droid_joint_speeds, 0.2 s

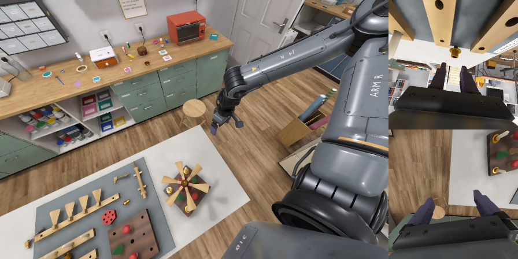R joints -30 128 9 126 -50 12 143, 370 -385 297, 0 0 -100, 0 100 0, 94. L joints -5 39 -5 80 26 -63 62, 427 676 88, 20 74 -64, -96 26 0, 34. Torso joints 583. Base. Camera 209 -47 861, 37 -35 -86, -69 -72 0

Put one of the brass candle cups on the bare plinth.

[0.00, 0.00, 0.00, 0.00, 0.00, 0.00, 0.00, 0.00, 0.23, -0.12, -0.02, -0.51, -0.13, 0.34, 0.05, 0.63, 0.000, 0.000, 0.000, 0.00]
